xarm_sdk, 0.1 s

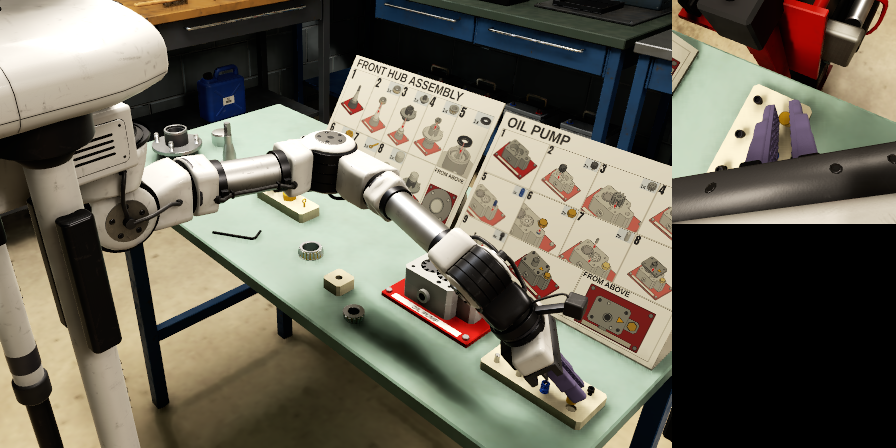R 593 -558 52, 36 -57 -74, -84 -54 1, 13. Base. Camera -131 -783 717, 62 59 -51, 69 -72 1
arm.set_servo_cartesian([592.9, -557.7, 51.7, 179.6, -42.0, -57.1])
arm.set_gripper_position(97)
base.move(0.0, 0.0, 0.0)

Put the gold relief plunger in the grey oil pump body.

arm.set_servo_cartesian([601.7, -530.9, 74.7, 179.6, -42.0, -55.1])
arm.set_gripper_position(0)
base.move(0.0, 0.3, 0.0)
